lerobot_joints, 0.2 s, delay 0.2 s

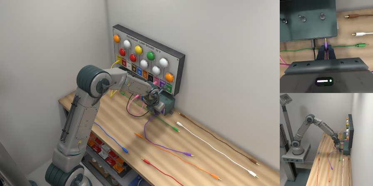R joints -12 30 -13 104 13 28 -9, 635 18 41, 33 0 -94, 0 -100 0, 12. Torso joints 453. Base. Camera -47 -486 960, 54 50 -68, 69 -72 1
{"j1.pos": -12.3, "j2.pos": 30.3, "j3.pos": -13.4, "j4.pos": 103.8, "j5.pos": 13.4, "j6.pos": 27.6, "j7.pos": -9.2, "grip.pos": 11, "t1.pos": 453.5, "forward.pos": 0.0, "left.pos": 0.0, "turn_left.pos": 0.0}

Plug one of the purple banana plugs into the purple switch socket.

{"j1.pos": -12.0, "j2.pos": 31.4, "j3.pos": -13.1, "j4.pos": 101.9, "j5.pos": 13.6, "j6.pos": 28.0, "j7.pos": -9.2, "grip.pos": 0, "t1.pos": 453.5, "forward.pos": 0.0, "left.pos": 0.0, "turn_left.pos": 0.0}
